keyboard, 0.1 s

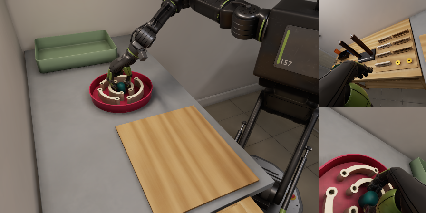R -148 564 857, 0 100 0, -99 0 -14, 26, tips 14 25 124, 24 66 125, 5 67 125, -10 43 56, -22 42 51. L 411 330 367, 0 100 -1, 57 0 82, 96, tips 15 12 123, 21 -106 124, 4 -106 125, -13 -107 122, -28 -104 102. Base. Camera 610, 1 62 79, 100 -2 0

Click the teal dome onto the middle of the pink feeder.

R> x15
